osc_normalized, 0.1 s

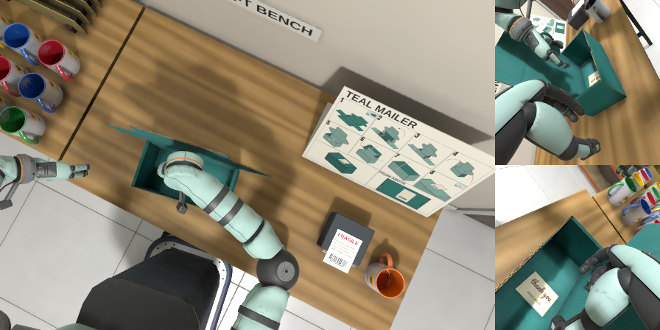R 486 15 163, -1 -28 -96, 4 96 -28, 43, tips 12 1 99, 13 77 100, 5 37 62. L 417 267 207, 12 5 -99, -35 94 0, 35, tips 12 -15 105, 17 -63 106, 4 -62 105. Base. Camera 478 -181 1090, 10 4 -99, 31 -95 -1

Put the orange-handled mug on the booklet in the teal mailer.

[0.000, 0.000, 0.000, 0.000, 0.000, 0.000, -0.73, 0.000, -0.082, -0.011, 0.012, 0.076, -0.019, -0.006, 0.112, 0.119, 0.000, 0.000, 0.000, 0.000, 0.000, 0.000, 0.14, 0.000, 0.000, 0.000, 0.000, 0.000, 0.000, 0.000, 0.000, 0.000, 0.000, 0.000, 0.000]
